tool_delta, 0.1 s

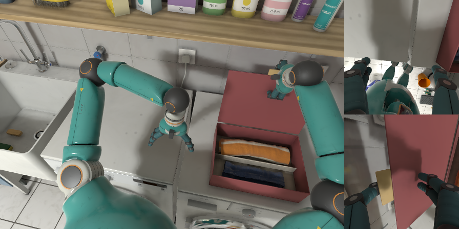R 371 512 590, 14 70 70, -14 71 -69, 69, tips 0 -44 145, 12 43 146, -12 42 146. L -3 660 417, -7 100 1, 98 7 -19, 126, tips 0 75 146, 12 -74 146, -12 -74 147. Base. Camera 835, 0 76 65, 100 0 0

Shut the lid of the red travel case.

R501514474498500500480t500507500i500488500m500488500 L500500500t500500500i500500500m500500500 B500500500
